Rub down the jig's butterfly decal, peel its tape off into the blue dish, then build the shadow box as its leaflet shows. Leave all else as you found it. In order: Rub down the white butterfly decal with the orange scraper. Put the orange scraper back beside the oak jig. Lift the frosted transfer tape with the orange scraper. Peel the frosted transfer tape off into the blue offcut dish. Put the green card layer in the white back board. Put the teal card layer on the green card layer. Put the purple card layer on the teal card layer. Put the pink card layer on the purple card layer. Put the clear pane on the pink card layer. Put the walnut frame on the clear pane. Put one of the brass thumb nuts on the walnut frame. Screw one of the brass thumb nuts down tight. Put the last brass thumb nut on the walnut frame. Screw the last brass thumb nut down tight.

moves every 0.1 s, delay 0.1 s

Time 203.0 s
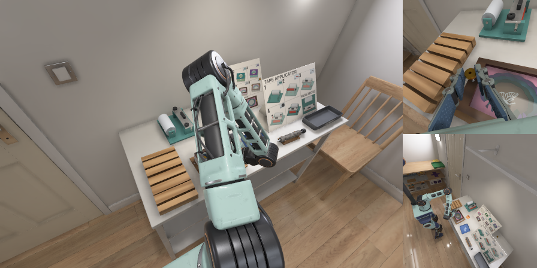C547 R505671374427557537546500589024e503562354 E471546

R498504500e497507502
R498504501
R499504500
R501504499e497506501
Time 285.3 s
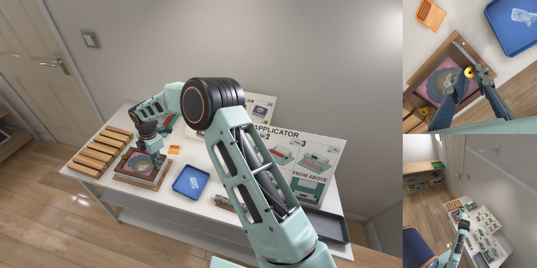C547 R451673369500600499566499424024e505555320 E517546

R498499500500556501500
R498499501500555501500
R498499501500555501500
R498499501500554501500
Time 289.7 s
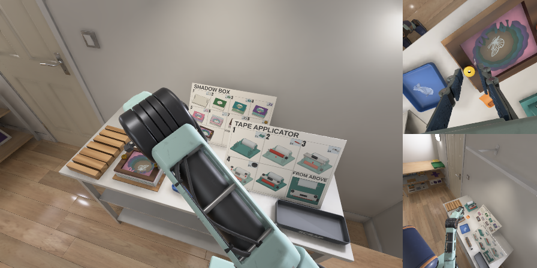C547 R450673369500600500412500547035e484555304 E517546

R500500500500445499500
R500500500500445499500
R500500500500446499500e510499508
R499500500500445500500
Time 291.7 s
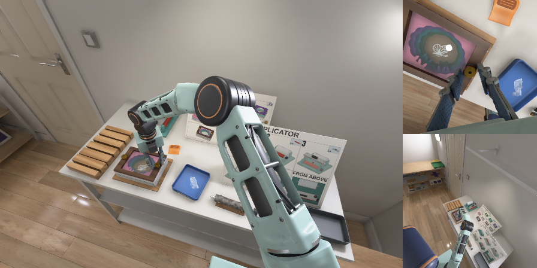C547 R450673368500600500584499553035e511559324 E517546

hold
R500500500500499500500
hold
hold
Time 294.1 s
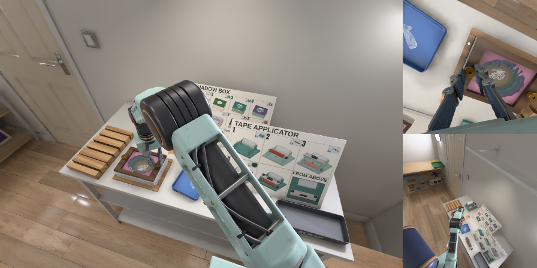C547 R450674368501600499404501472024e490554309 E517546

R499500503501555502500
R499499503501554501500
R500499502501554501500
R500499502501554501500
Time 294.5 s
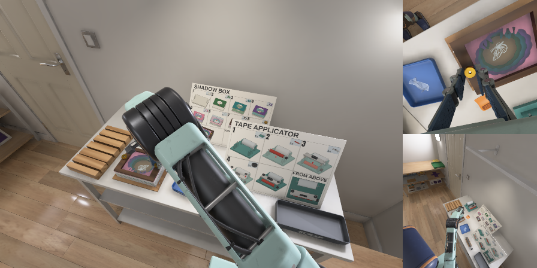C547 R450674368500600499415501552024e485555305 E517546

R500500502501555501500
R500500502501555501500
R500500501501554501500e486506488
R501500501501556500500
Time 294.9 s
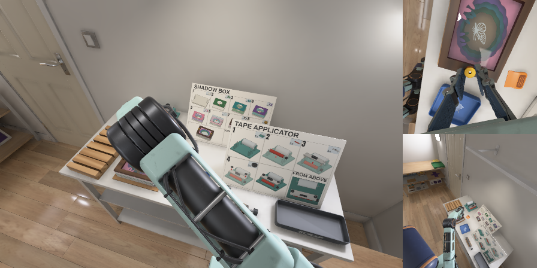C547 R450674368500600499482501598024e480557301 E517546

R501500501501556500500
R501500501501555500500
R501500500500554500500
R501500500500555500500
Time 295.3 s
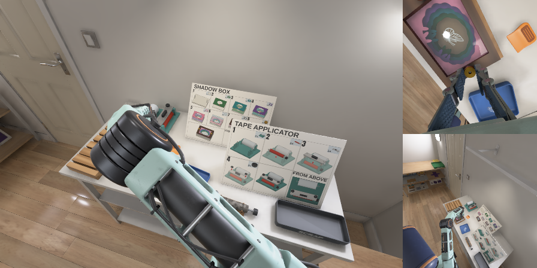C547 R450674369500600500561500579024e474560297 E517546

R500500500500551501500
R500500499500533501500
hold
R500500499500501500500
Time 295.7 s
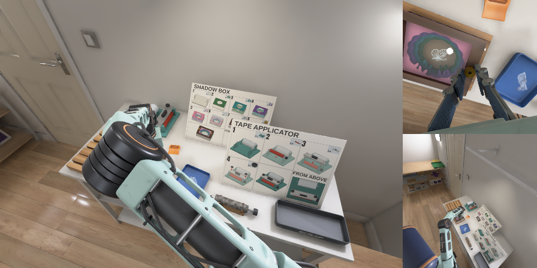C547 R450674369500600500595500530024e471563294 E517546

hold
R500500499500500500511
hold
hold
hold
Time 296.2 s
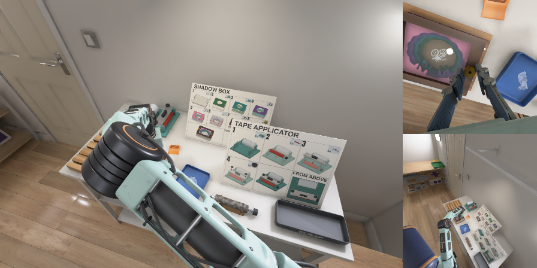C547 R450674369500600500595500530032e471563294 E517546

R500500501500496500500
R500500501500477500500
R500500500500456499500e506495505
R501499500500446499500
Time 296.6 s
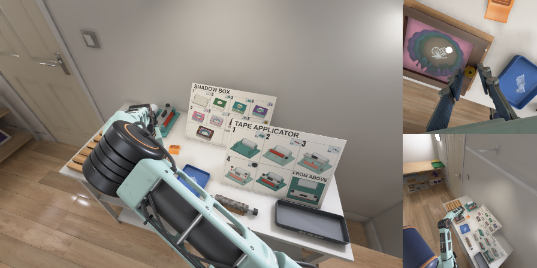C547 R450674369500600500590500544035e472562295 E517546

R500499501500445499500
R500500501500444499500
R500500500500445499500
R500500500500445499500
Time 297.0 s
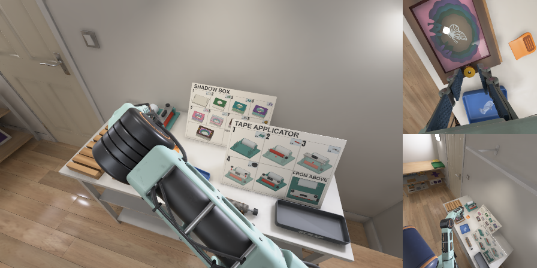C547 R450673369500600500529500596035e476559298 E517546

R500499500500445500500e509494508
R500500500500444500500
R500500500500445499500
R500500501500446499500
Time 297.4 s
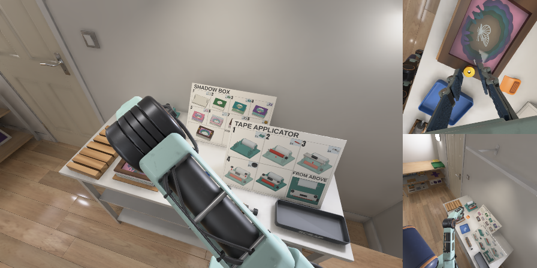C547 R450674369500600500447500585035e480556301 E517546

R500500501500445499500
R500500500500446499500
R500500500500445499500
R500500500500445499500
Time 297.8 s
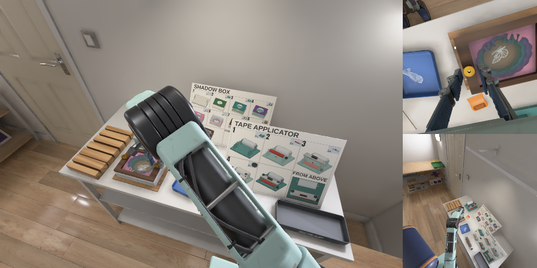C547 R450674369500600500402500518035e486554306 E517546

R500499500500445499500
R500499500500445499500
R500500500500446500500
R500501500500446500500
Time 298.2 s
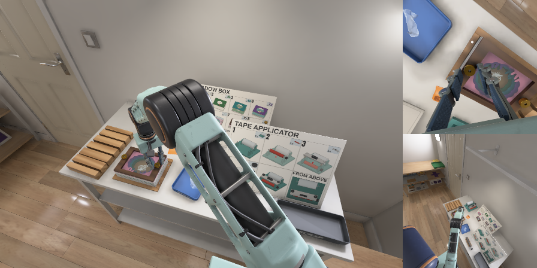C547 R450673369500600500422501438035e492553310 E517546

R500500500500445499500
R500500499500445499500
R500500500500445499500
R500501500500446499500
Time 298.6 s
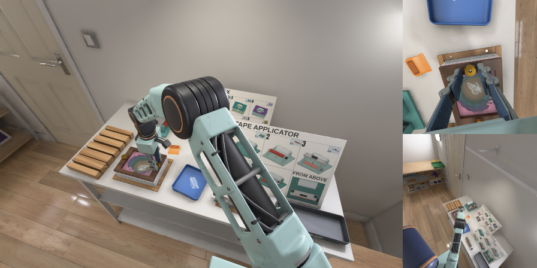C547 R450673369500600500494500400035e498554315 E517546

R500500500500446499500e510503507
R500500500500445500500
R500500499500445500500
R501501500501446500500
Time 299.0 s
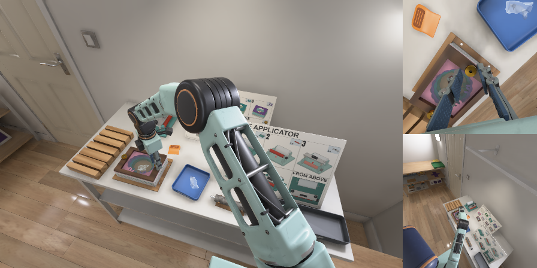C547 R450673369500600500570500429035e504555319 E517546

R500500500501445499500
R500500500500445499500
R500500500500446500500
R500501500500446500500
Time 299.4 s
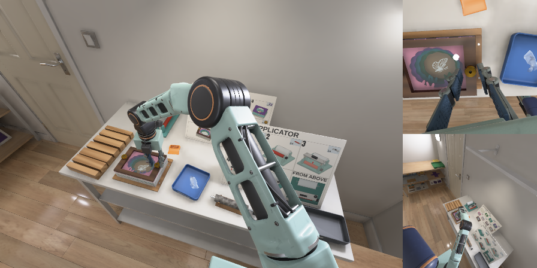C547 R450673369501600500600499505035e509558323 E517546

R500500500500449499477
R499500500500468500500
hold
hold
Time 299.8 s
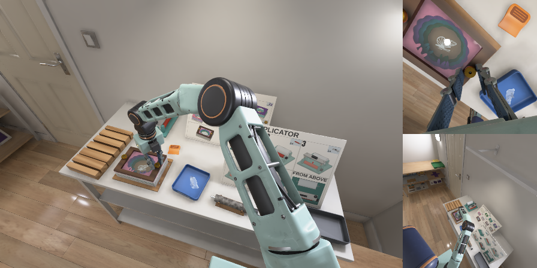C547 R450673369500600500574500567026e514561326 E517546

hold
R500500500500500500500
R500500500500504500500
R500500500500523500500
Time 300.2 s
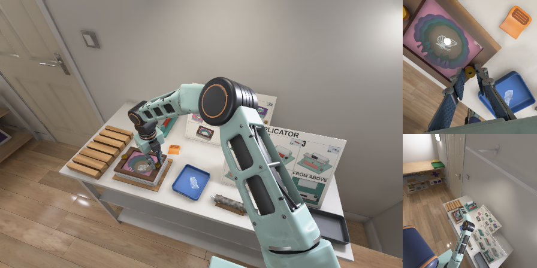C547 R450673369500600500573500568025e514561326 E517546

R500500500500544500500
R500500500500553501500
R500500499500554501500
R499500499499555501500
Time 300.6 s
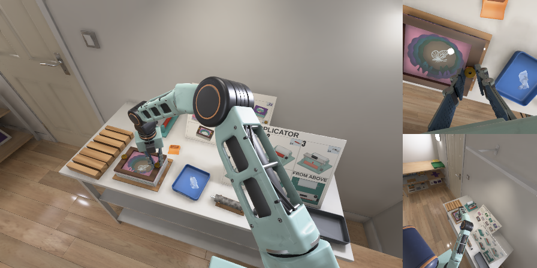C547 R450673369500600500598500519025e510558324 E517546

R499500500499555501500
R499500500500555501500
R498500500500556501500e484494489
R498500500500554501500
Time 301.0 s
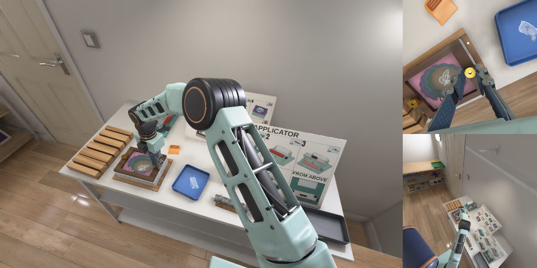C547 R450673369500600500579499439025e505556320 E517546

R498500500500553501500
R498500501500554501500
R497500501500555501500
R497500501500554501500
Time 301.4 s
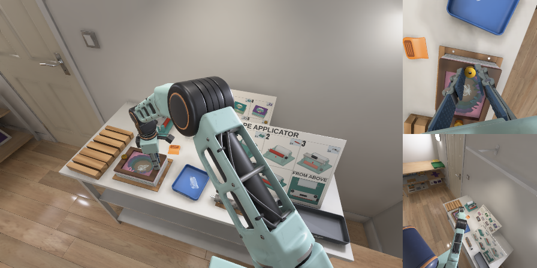C547 R451673369500600499508499400025e499554316 E517546

R497500502500554501500
R497500502500555501500
R498500502501556501500
R498500503501556501500
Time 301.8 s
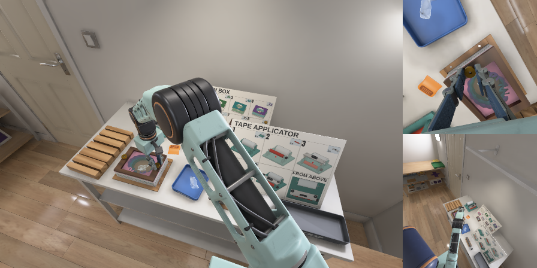C547 R451674368501600499432500427025e493554312 E517546

R498500503501554501500
R498500503501554501500
R499500503501555501500
R499500503501554502500e486503489
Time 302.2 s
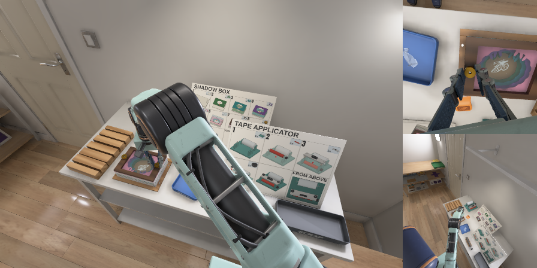C547 R450674368501600499400501504025e487554307 E517546

R500500503501555502500
R500500503502555501500
R500500503502555500500
R500500502501555501500
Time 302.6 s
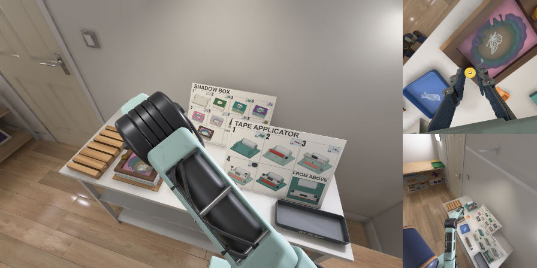C547 R450674368500600499435501576025e481556303 E517546

R501500502501555501500
R501500502501556500500
R501500501501555500500
R501500501501556500500
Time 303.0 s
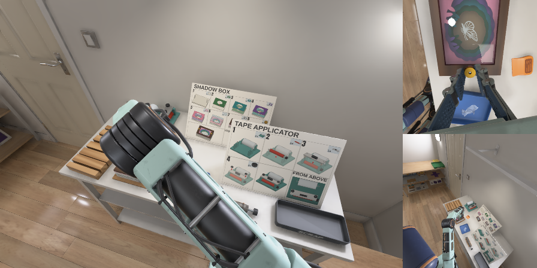C547 R450674369500600499513501599025e477559299 E517546

R501500500501555501500
R500500500500555501500
R500501500500552500500e488512491
R500501500500533500500
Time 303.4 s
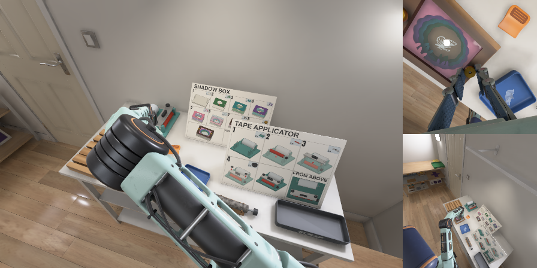C547 R450674369499600500582501557025e472562296 E517546

hold
hold
R500501499500501500500
R500501499500501500514
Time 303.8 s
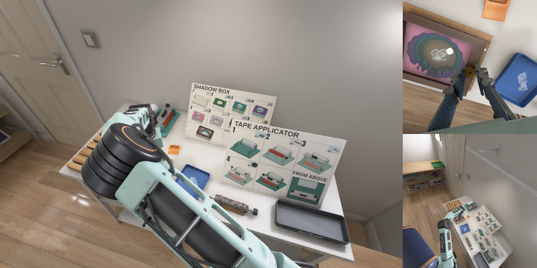C547 R450674369500600500595500531024e470564294 E517546

hold
R500500500
hold
hold
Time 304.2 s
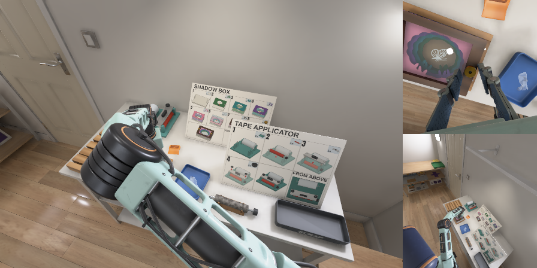C547 R450674369500600500595500531038e470564294 E517546

hold
R500487500500488500500
R500472500501476500508
R503458499505476504500
R506454496510481508518
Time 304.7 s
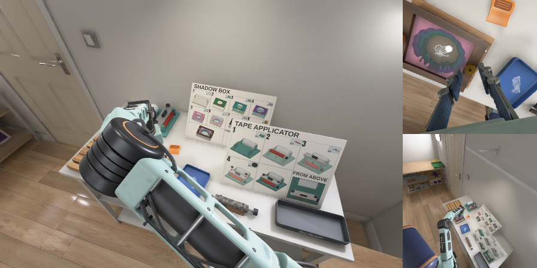C547 R450668369499600501588500547040e472559293 E517546

R510460493516482513500
R512472491520482514518
R511483491518486510500
R507490493514492506500
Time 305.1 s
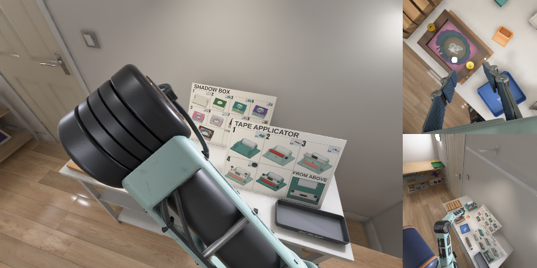C547 R454652366479596520571501571064e486534283 E517546

R504493494511494504500
R504493495510494503500e529483502
R505493495510494504500e536484508
R506497491508495502500e521489501
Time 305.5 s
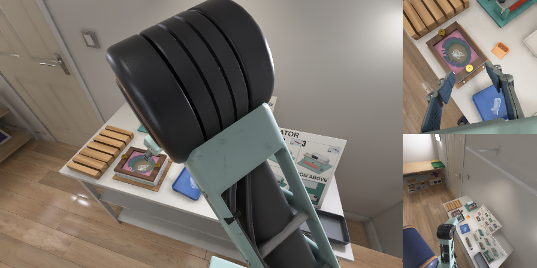C547 R456647363468588536563492577070e500523282 E517546

R506497491507496500500e492496483
R501494494508496500500e476501473
R499492496508497501500
R501493497508498501500
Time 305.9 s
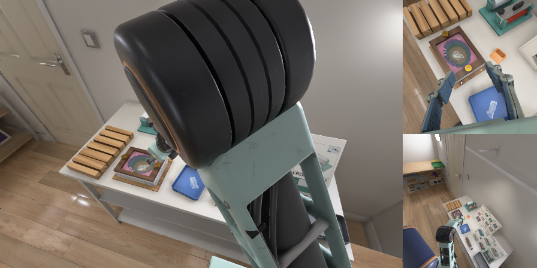C547 R458645360463582544558483580070e501520277 E517546

R502494497508497501500
R500494496508497500500
R501494496508497500500
R501494496508498501500
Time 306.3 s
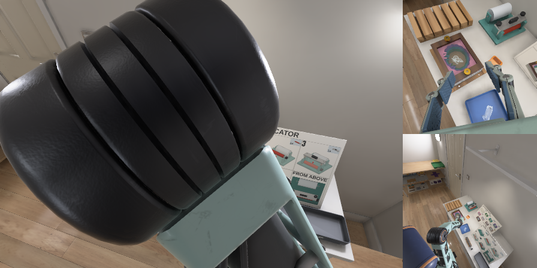C547 R458642359460575552555474580070e494521268 E517546

R501496498505499501500
hold
hold
hold
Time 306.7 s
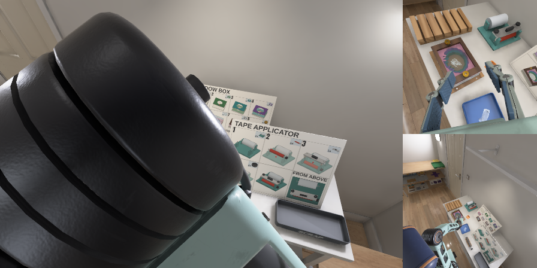C547 R459640358458571557554469579070e490522264 E517546

hold
hold
hold
hold
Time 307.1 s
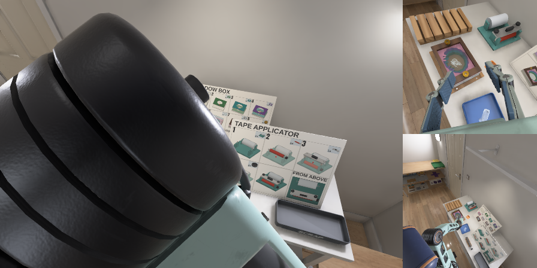C547 R459640358458571557554469578070e490522264 E517546

hold
hold
hold
hold
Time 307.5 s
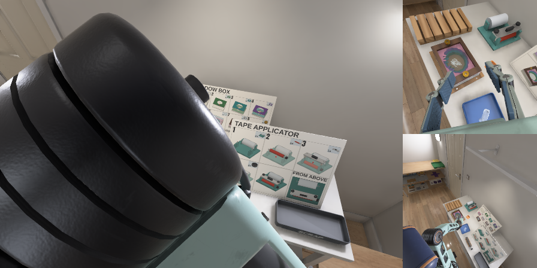C547 R459640358458571557554469578070e490522264 E517546

done
